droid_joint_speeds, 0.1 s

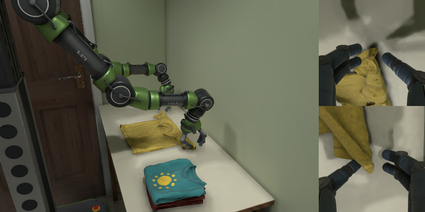R joints 4 30 54 9 -109 -2, 629 -225 34, 27 14 -95, 96 -11 25, 32, tips 0 -25 145, 12 24 147, -12 24 146. L joints 4 28 56 22 -64 156, 630 207 35, -29 -13 -95, 92 -33 -23, 31, tips 0 25 146, 12 -24 147, -12 -24 146. Torso joints 706. Base. Camera 168 -1101 649, 29 87 -40, 94 -33 -2

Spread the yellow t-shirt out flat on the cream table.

[0.17, -0.03, 0.10, 0.06, 0.01, -0.15, 0.67, 0.000, 0.021, 0.000, 0.000, -0.016, 0.000, 0.000, -0.016, 0.000, 0.12, -0.11, 0.28, 0.13, -0.13, -0.26, 0.69, 0.000, -0.017, 0.000, 0.000, 0.020, 0.000, 0.000, 0.022, 0.000, 0.000, 0.000, 0.000, 0.00]
